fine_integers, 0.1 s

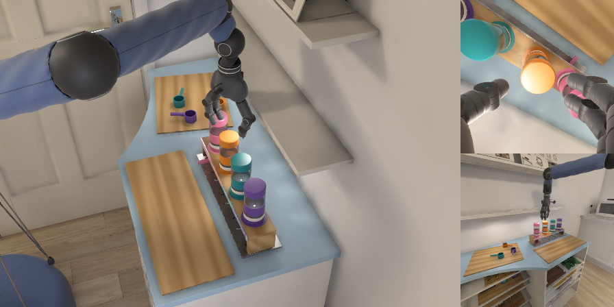R 843 -362 251, 1 4 -100, -40 92 4, 73, tips 0 -48 176, 15 47 178, -15 47 178. Camera 363 -1403 1152, 31 68 -66, 90 -43 -1
84326,-36243,25103,-6323,30618,641,7296,0,-4818,17614,1517,4714,17812,-1517,4743,17816

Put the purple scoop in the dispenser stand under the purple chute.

84046,-35787,25419,-6318,30614,637,6255,0,-4017,17714,1517,3914,17812,-1517,3943,17816
